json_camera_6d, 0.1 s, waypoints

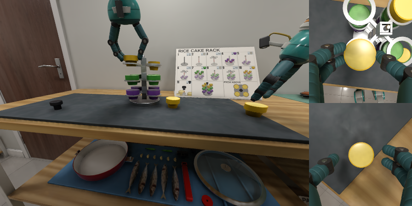R 304 -27 294, -21 80 56, 81 -18 56, 69, tips 0 -44 145, 12 42 147, -12 43 147. L -82 -165 358, 2 78 62, 100 3 -7, 44, tips 0 31 145, 12 -30 146, -12 -30 146. Camera 141, 0 -95 -30
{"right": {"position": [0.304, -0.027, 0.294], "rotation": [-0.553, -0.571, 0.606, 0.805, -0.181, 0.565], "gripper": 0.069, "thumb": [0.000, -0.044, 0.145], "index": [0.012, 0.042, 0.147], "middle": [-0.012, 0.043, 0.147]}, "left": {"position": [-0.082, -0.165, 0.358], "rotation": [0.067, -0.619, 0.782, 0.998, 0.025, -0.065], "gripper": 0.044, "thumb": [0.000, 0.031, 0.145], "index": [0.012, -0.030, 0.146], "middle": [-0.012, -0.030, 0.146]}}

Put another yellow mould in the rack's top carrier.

{"right": {"position": [0.303, -0.028, 0.294], "rotation": [-0.544, -0.571, 0.614, 0.813, -0.177, 0.555], "gripper": 0.070, "thumb": [0.000, -0.044, 0.146], "index": [0.012, 0.043, 0.147], "middle": [-0.012, 0.043, 0.147]}, "left": {"position": [-0.082, -0.159, 0.360], "rotation": [0.068, -0.620, 0.782, 0.997, 0.026, -0.066], "gripper": 0.029, "thumb": [0.000, 0.022, 0.143], "index": [0.012, -0.022, 0.145], "middle": [-0.012, -0.023, 0.145]}}
